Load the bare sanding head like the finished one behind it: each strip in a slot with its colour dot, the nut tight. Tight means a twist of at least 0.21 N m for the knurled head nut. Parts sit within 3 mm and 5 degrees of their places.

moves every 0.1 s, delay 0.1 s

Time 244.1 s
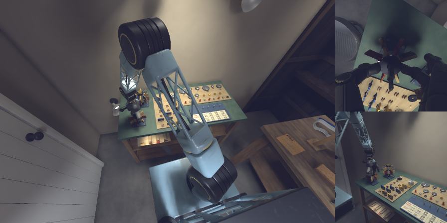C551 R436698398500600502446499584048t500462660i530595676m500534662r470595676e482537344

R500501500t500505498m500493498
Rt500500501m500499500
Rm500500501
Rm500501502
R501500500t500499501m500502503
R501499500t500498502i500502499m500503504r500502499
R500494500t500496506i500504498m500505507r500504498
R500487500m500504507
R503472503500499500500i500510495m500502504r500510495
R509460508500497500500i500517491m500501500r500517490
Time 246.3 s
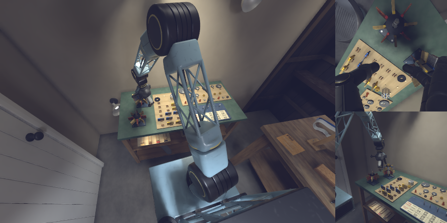C551 R455679416500600501427499568058t500458666i530623659m500540669r470624658e501529347

Rt500497502i500499500m500502501r500501499
Rt500485508i500491507m500509505r500495504
Rt500467512i500479515m500532511r500486510
Rt500460509i500473517m500544508r500477514
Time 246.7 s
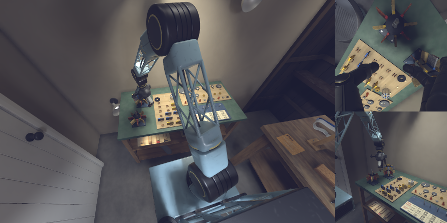C551 R455679416500600501427499568065t500454669i530622659m500543670r470620661e501529347

Rt500466504i500474515m500533505r500481511
Rm500516500
Rt500492499m500509499r500491504
Rt500493497r500494502
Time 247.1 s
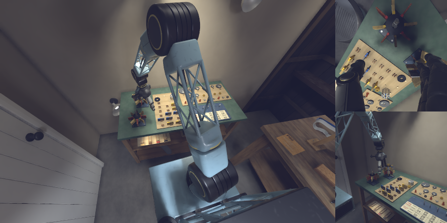C551 R455679416500600501427499568149t500412678i530592677m500585679r470596676e501529347

Rt500496498
R502500502500499500500t500499498i500496500m500496499r500495500
R505500505500498500500t500505499i500493500m500492500r500493500
R515500513500495500500t500509500i500490500m500489500r500490500
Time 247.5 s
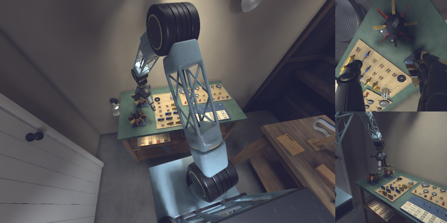C551 R455679417500600501426499567152t500410676i530588678m500587679r470589678e502529348

R527500525500490500500t500510500i500490500m500490500r500490500
R538500536500486500500t500510500i500489500m500490500r500489500
R545500543500484500500t500508500i500489500m500490500r500489500
R548501545500483500500t500507500i500489500m500490500r500489500
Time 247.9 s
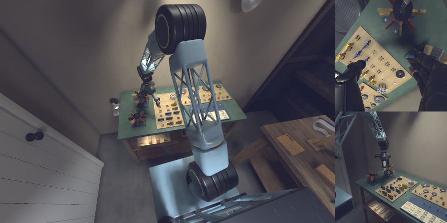C551 R465679426500600501418500557132t500420676i530577679m500575679r470577678e508531353

R548503545500482500500t500506500i500489500m500490500r500489500
R548511545500482500500t500507500i500489500m500490500r500489500
R548522544500482500500t500507500i500489500m500490500r500489500
R548533545500483500500t500508500i500489500m500489500r500489500
